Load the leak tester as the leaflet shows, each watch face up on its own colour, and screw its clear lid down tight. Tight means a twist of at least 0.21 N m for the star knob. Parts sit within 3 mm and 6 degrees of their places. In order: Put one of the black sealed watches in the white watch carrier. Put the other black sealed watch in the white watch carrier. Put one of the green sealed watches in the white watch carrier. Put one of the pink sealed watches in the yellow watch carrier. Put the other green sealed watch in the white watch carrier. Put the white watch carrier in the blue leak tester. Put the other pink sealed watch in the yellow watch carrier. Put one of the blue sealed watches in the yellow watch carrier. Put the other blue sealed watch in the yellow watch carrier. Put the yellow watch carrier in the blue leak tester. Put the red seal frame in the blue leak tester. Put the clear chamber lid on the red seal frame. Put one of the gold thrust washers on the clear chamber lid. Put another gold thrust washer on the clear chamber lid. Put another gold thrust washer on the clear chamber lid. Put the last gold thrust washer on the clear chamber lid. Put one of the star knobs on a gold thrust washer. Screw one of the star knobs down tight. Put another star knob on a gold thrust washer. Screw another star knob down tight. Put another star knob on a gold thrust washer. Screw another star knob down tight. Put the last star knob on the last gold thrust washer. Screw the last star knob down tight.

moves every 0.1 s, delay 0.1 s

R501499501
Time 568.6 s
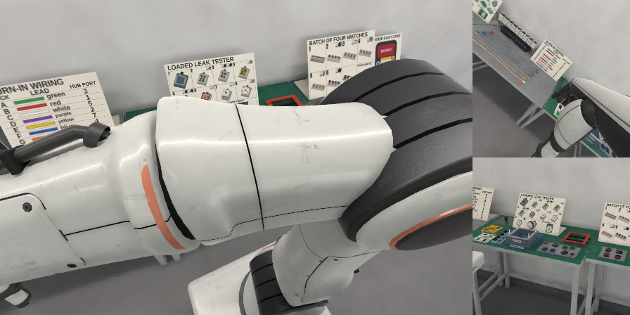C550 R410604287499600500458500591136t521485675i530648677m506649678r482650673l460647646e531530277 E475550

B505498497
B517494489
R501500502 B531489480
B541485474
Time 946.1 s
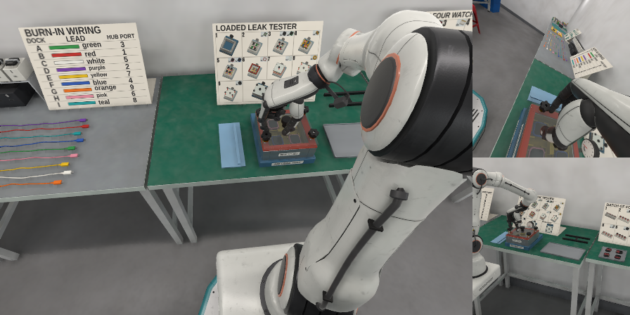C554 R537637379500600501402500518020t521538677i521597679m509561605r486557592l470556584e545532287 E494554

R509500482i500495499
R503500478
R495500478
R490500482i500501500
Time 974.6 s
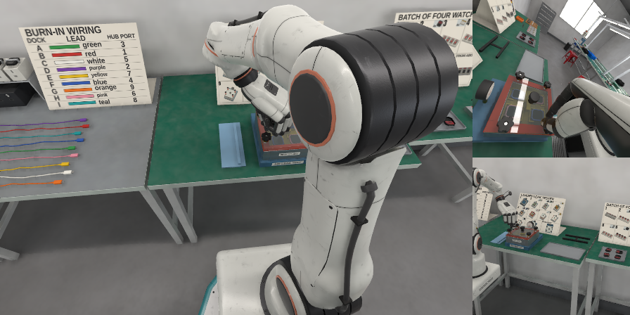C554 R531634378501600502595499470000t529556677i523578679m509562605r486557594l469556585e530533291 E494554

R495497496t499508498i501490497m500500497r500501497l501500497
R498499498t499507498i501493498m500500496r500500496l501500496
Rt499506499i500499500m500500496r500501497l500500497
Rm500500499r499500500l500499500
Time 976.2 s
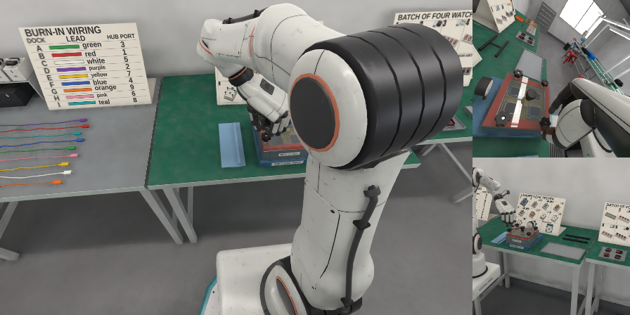C553 R528632376501600501595499470020t521537676i521595678m509562605r486557594l470555584e530533290 E494554

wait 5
R501499499
hold
hold
hold
hold
R501499500
hold
hold
R501500499
R501500499500498500500
R501499499500490501500t500504499i500497499m500500499r500500499l500500499
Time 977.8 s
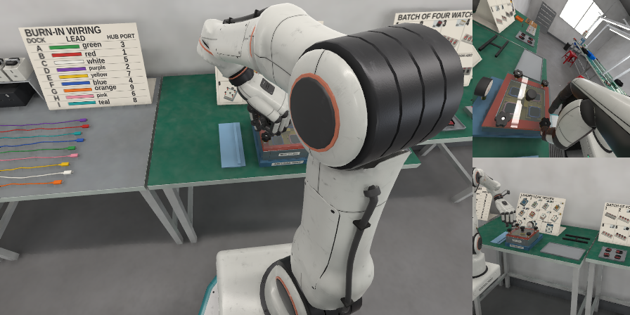C553 R529632376501600501595499470021t521537676i522596678m509562605r486557594l470555584e530533290 E494554

R501499499499479501500t500501500i500499500m499500500r500500501l500500501
R501499498499468501500t500503500i500497500m500500499r500500499l500500499
R501499497500459500500t501507499i501493499m500500496r500500496l500501497
R501499497501456500500t501512497i501489497m500500495l501501496
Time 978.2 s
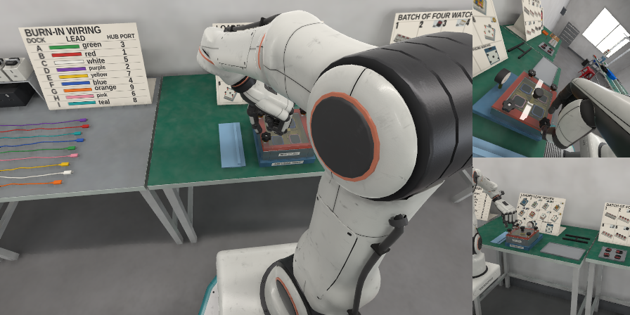C553 R528632376500600499600500507017t522539676i522593678m509562604r486557593l470555584e533531282 E494554

R501499497501456501500t499497501i499503501m500500502r500500502l501500502
R501499498501456501500m500500503r500500503l500500503
R500499497501456501500m500500503r500500503
R500499497501464501500t500497500m500500502l500500501
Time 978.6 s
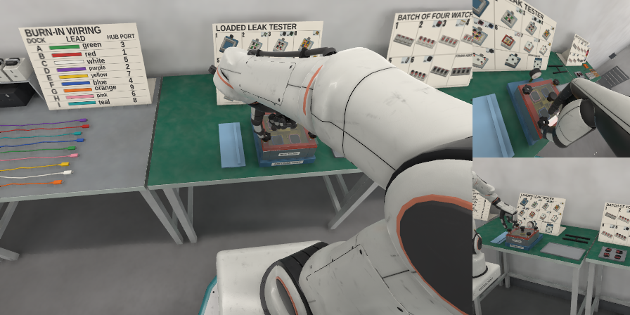C553 R528632375500600499573501568017t521539677i522594678m509562604r486557593l470556584e541529262 E494554

R501500498502473501500
R501506499501486501500
R501512499
R500514500501500500500
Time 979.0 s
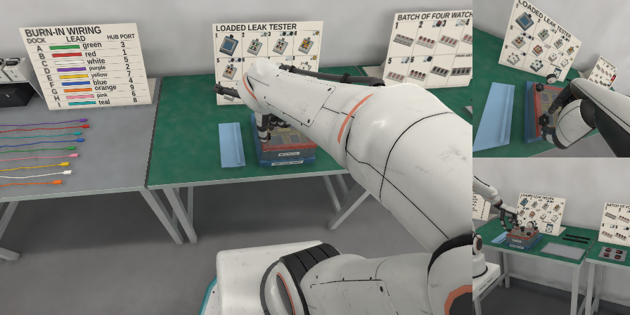C553 R528634375500600499546501589019t521538676i521595679m509561605r486557594l470556585e544531251 E494554

R500511500
R500506500
R501502500
hold
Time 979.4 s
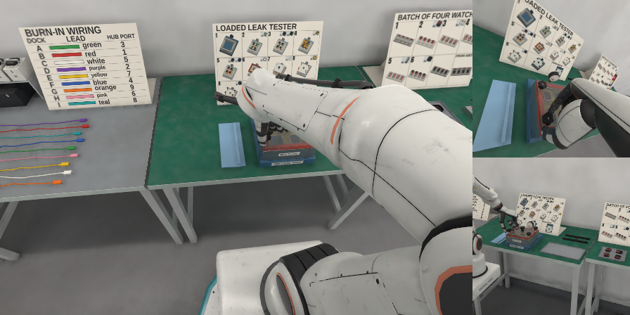C553 R528638375500600500547500589019t521538676i521595679m509561606r486557594l470556585e544531253 E494554

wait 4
R500499501t500505500i500493499
R499499502500501500500
R500499501500507500500t500505500i500494500
R500499501500513500500t500499500i500496500
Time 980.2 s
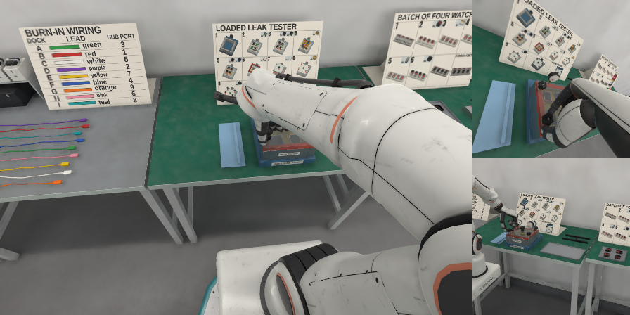C553 R528638375500600500547500588014t521541676i522590678m509561606r486557594l470556585e544530254 E494554

R500500500500515500500t501504499i501496499m499500500l500500499
R500500500500516500500t502515496i502486495m500500496r500500497l501500497
R500500500500516500500t503526492i504477491m500499495r500500496l501500496
R500500500500515500500t505529491i504474490m500500495r500500496l501501496
